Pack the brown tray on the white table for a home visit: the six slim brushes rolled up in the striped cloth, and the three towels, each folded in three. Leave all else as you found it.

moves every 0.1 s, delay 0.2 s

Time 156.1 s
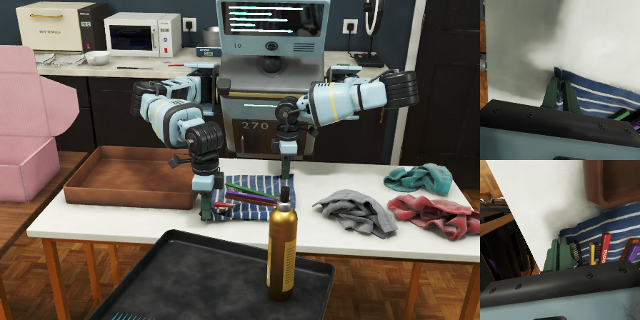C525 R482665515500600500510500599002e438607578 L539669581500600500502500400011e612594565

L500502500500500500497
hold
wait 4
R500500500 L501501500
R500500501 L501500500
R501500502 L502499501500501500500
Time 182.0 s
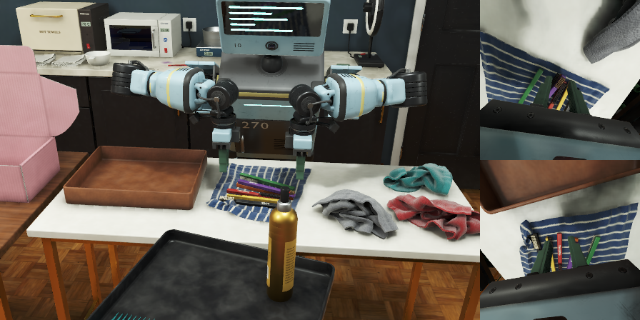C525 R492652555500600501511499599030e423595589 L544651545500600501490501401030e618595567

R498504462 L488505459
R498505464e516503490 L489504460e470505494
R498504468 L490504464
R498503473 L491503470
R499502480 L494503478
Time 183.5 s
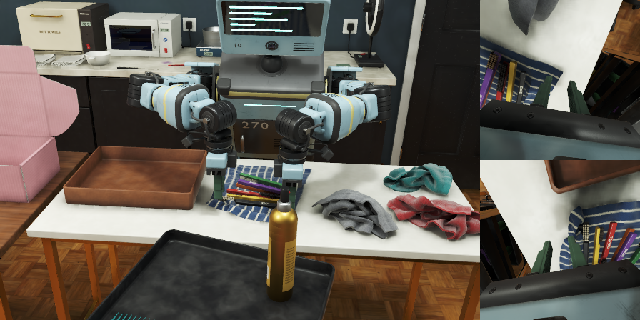C525 R490656526500600500511499599031e436601580 L534655512500600500489500401030e594602561

R492506513500503500500 L497512506500506500500
R490507515500504500504 L498514506499506500500
R490508515500504500500 L498514506499507500500
R491508513500503500500e487498508 L498513506500506500500
R494508510500502500500e490500506 L498512505500504500500
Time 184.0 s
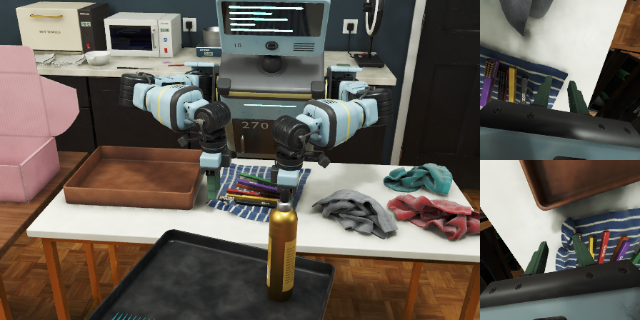C525 R486658532500600500516500599045e429602583 L533661515501600500479500402030e595605560

R496508506e494502503 L499510503500503500500
R498510504 L499508501
R499510501500500500503 L499507501500501500500
R499511500 L500507501
R500510500 L500506500
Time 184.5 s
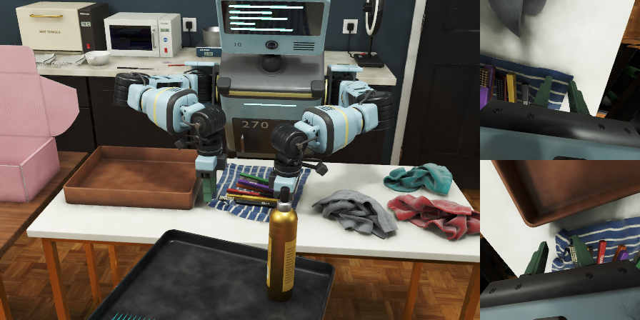C525 R483663536500600500518500598045e424603586 L532666517500600499473500404030e596607560

R500509500 L500505500
R500507500 L500504500
R500505500 L500503500
R500503500
hold
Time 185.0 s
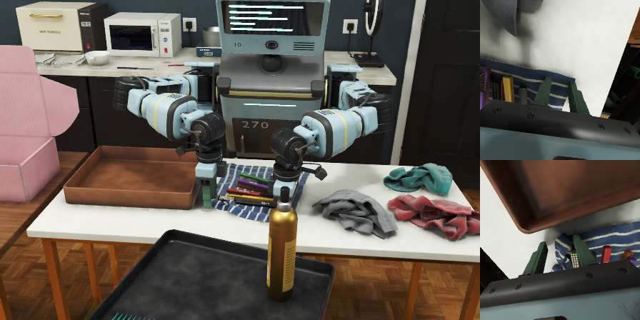C525 R483668536500600500519500598048e424605586 L532669517500600499472500404030e597609560

hold
L500502500
hold
R500500499500501500497 L500502500500500500497
hold
L500502499500500500497
R500500500500499500497
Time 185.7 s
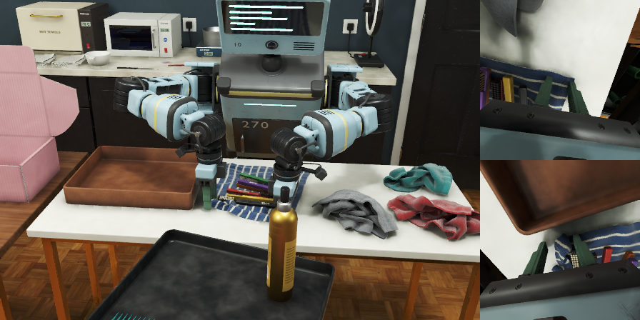C525 R483668536500600500519500598047e424606586 L532669517500600499472500404027e596609560

L500502500500500500497
R500500500500500500497
hold
R500500500500500500497
L500502500500500500497
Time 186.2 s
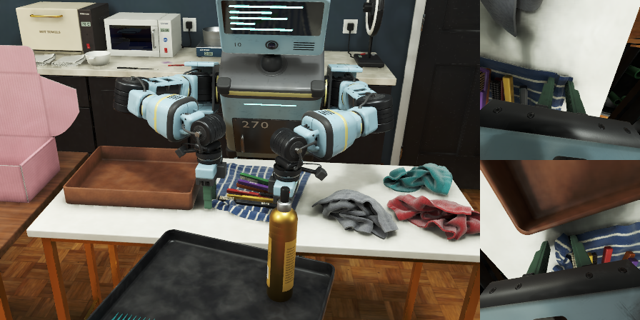C525 R483668536500600500519500598039e424606586 L532669517500600499472500404021e597609560

R500500500500500500497
L500502500500500500497
R500500499500500500497
hold
R500501500500500500497
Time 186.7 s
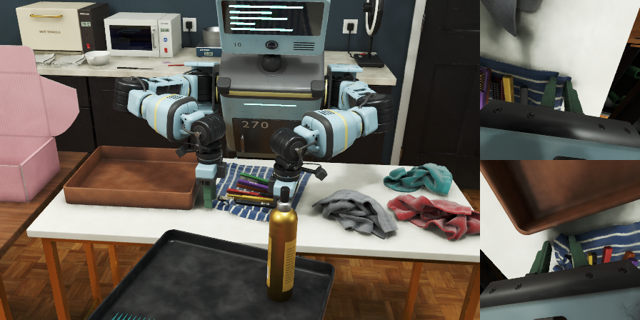C525 R483668537500600500519500598033e424606586 L532669517500600499473499404015e597609560

hold
R500500500500500500497
hold
hold
hold
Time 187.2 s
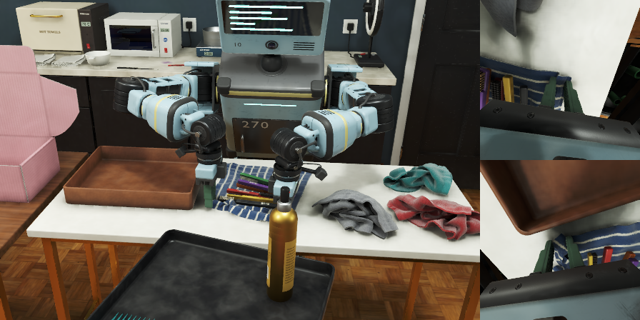C525 R483669536500600500519500598024e424606586 L532669517500600499473499404015e597609560

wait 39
R500500500500500500497 L500502500500500500497
hold
R500500499500500500497 L501502500500500500497
hold
R500501500500500500497 L500502500500500499497
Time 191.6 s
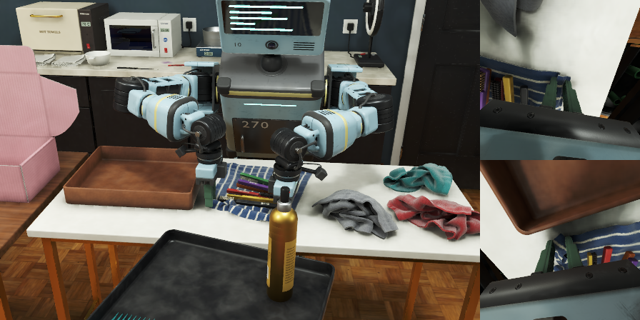C525 R483668536500600500519500598019e424606586 L532669517500600499473499404010e597609560

hold
R500500500500500500497
hold
R500500500500500500497
hold
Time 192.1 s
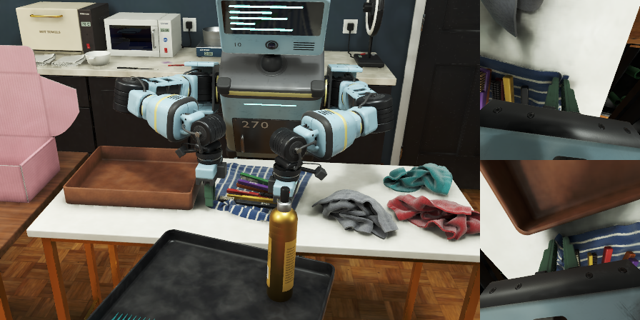C525 R483668536500600500519500598013e424606586 L532669517501600499473499404007e596609560

R500500499500500500497
hold
R500500500500500500497
hold
hold
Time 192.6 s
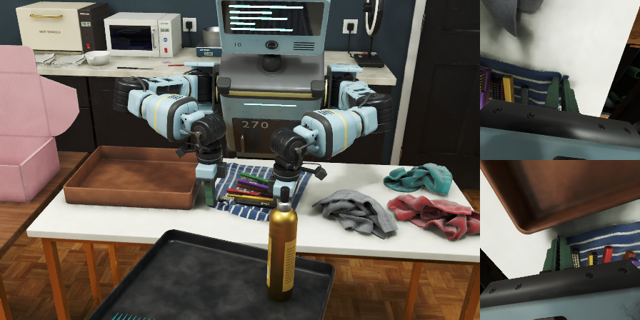C525 R483668536500600500519501598002e424606586 L532669517501600499473499404007e596609560

hold
hold
R500501500500500500508
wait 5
R500499499 L501501500
R500498498 L501500500501499500500
R500496497 L502498499e501496501
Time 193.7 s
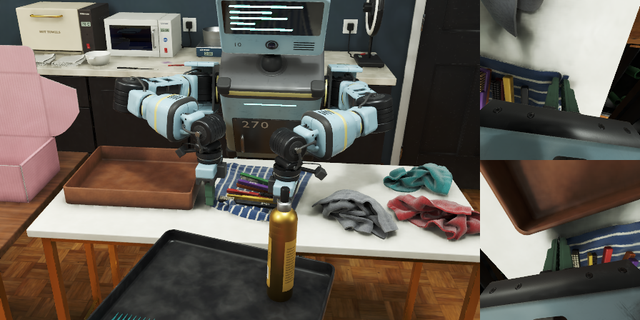C525 R483668536500600499519501598003e424606586 L532669517501600499473499404007e596609560

R500495497500499500500 L503496499500498500500
R499495496e503496499 L505495499500497500500
R499495494500498500500e504494499 L506495499500497500500
R499497493 L507497499500497500500
R499500492500499500500 L507499499500497500500
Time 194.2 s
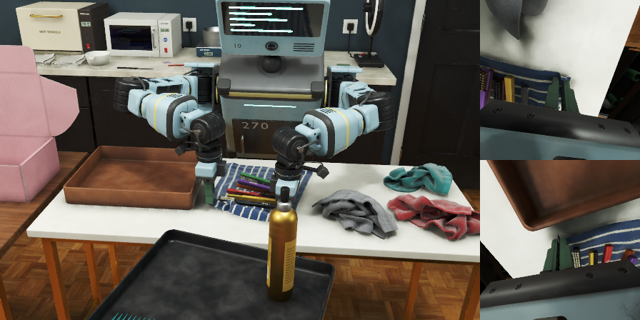C525 R483666535500600499518501598003e425605585 L534668516501600500475500403006e597607560

R499499491500498500500 L507498498500497500500
R499500492 L507499498500497500500
R499501492500499500500 L507500498500497500500
R498501492500499500500 L508500499500497500500
R498501491500498501500 L508500499500497500500
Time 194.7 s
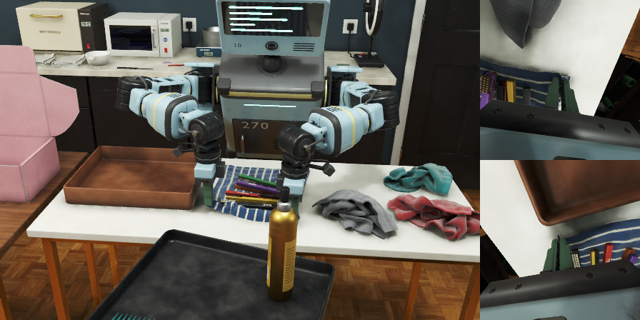C525 R483666531500600500515500599003e427605584 L537667516501600500481500402006e600607560

R499501491 L508500498500497500500
R499501492500499500500 L507500498500498500500
R498500492499499500500 L507500499500498500500
R497500493499499500500 L507499499500497500500
R498500494500499500500 L507500498
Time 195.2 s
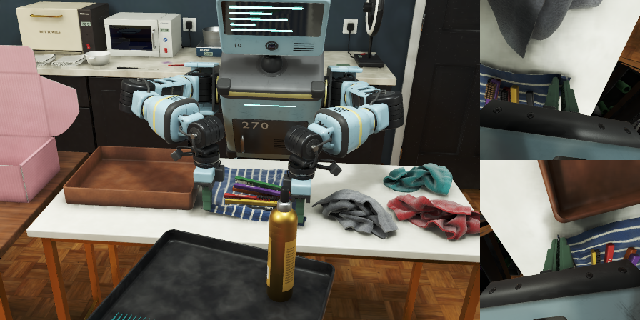C525 R482666526500600500512500599003e429606582 L541667515501600500486500401006e603607560

R498501495 L506500499
R497501497 L505500499500499499500
R499500499500499501500 L501500500500499500497
L500500500
R500500500500500500500
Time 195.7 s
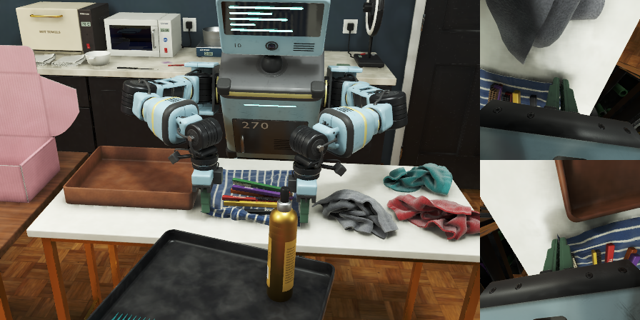C525 R481666523500600500511500599003e430607582 L544666514500600500489500401004e606607561

hold
hold
L500500500500500500508
hold
hold
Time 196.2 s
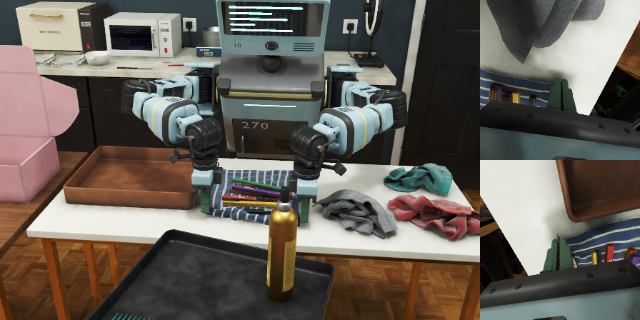C525 R481666523500600500510500599003e431607582 L544666514500600500489500401001e606607561

R500500500500500500525 L500500500500500500520
hold
hold
hold
hold
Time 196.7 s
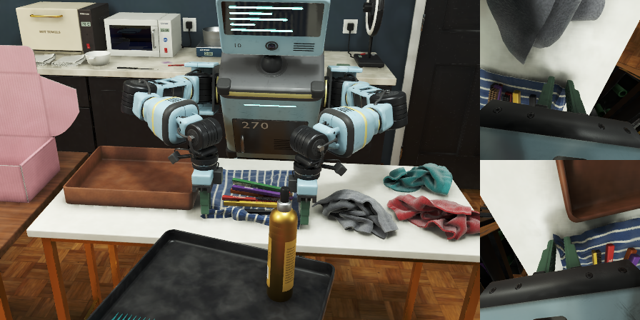C525 R481666523500600500510500599024e431607582 L544666514500600500489500401022e606607561

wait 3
R500498499 L500498500
R500496499 L500494500
R500493498 L499489500
R500491497500500500503 L499486501e499490501
R502488498 L499483505
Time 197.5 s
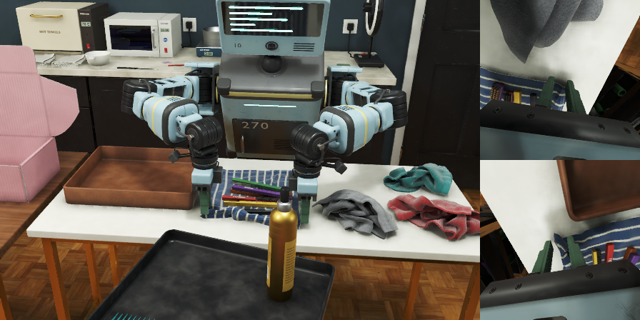C525 R481665523500600500510500599028e431606582 L544665514500600500489500401022e606607561

R506485500500500500506 L499481511500500500504
R513485504 L498481520
R518485508500500500509e508489499 L497482528500500500504
R523485512e509488499 L496483535
R525485514500500500507e510490498 L496484539
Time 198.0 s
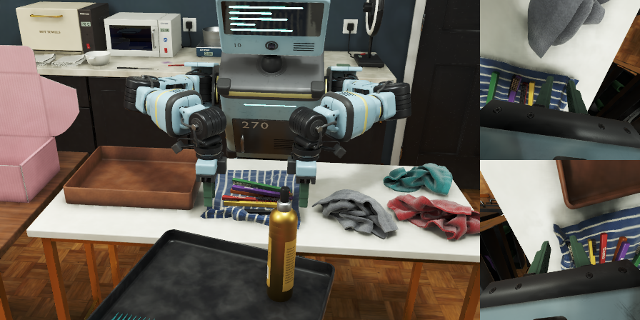C525 R485658523500600500510500599043e433603581 L543655521500600500489500401030e608601562

R524487513e510492498 L496486537
R520489511e509491499 L496489531500500500503
R514492508 L497493523
R509495505 L498495514
R504498502 L499498506
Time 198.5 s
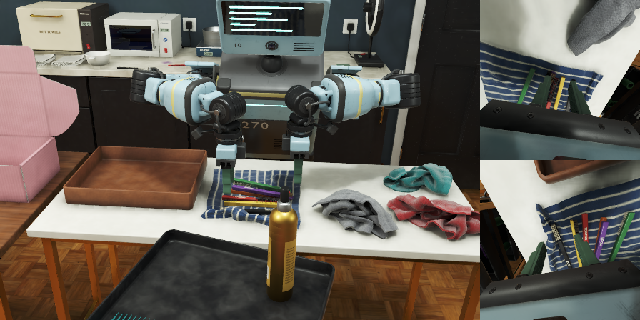C525 R497651530500600500510500599053e438598580 L542648539501600499489499401033e614595565

R501499501500500500503
R500500500 L500500500
R500500500
hold
hold
R497502499
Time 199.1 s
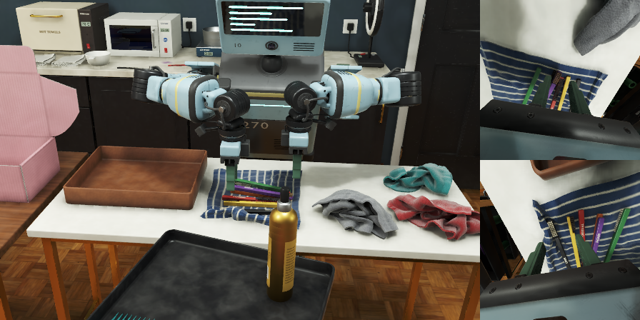C525 R498650531500600500510500599056e439597580 L542647542501600500489500401033e615594566

R494504497500500500497
R489507495
R484509494
R479512493500500500497
R476514491
R475515490500500500497
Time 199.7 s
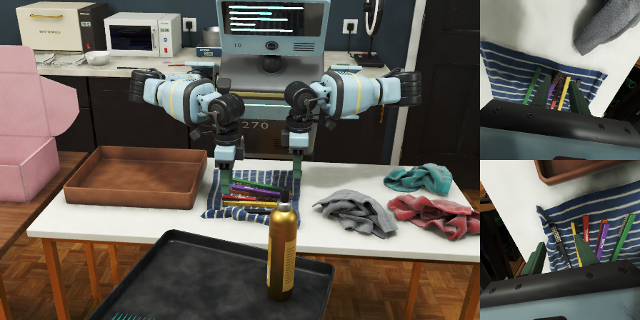C525 R494653529500600500510500599053e437599581 L542647542501600500489500401033e615594566

R476515491
R478514492500500500497e490505504
R482513493
R487513495500500500497
R492513497
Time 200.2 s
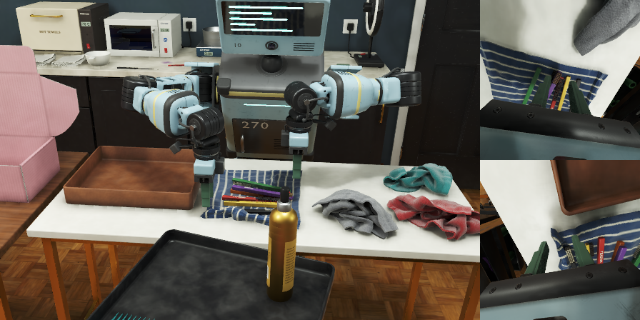C525 R481661524500600500510500599044e430604582 L542647542501600500489500401033e615594566

R496511498500500500497
R499510500
R500510501500500500497
R500508500
R500505500
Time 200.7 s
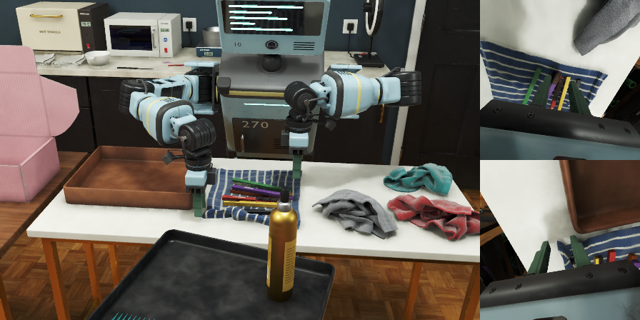C525 R477667523500600500510500599038e429607583 L542647542501600500489500401033e615594566

R500503500
R500502500
hold
hold
R501499499500500500497
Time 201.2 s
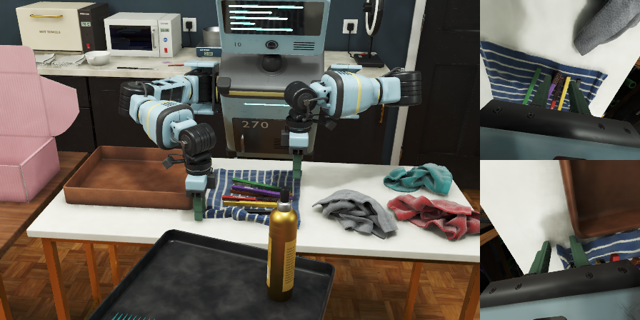C525 R477670523500600500510500599035e428608583 L542647542501600500489500401033e615594566

R502499499
R503499499
R503499499
R503499499
R502499499
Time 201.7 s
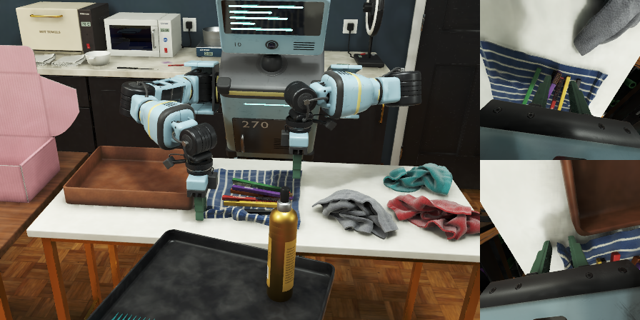C525 R478669522500600500510500599032e429608582 L542647542501600500489500401033e615594566

R501499499500500500497
hold
hold
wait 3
R500501500500500500497
hold
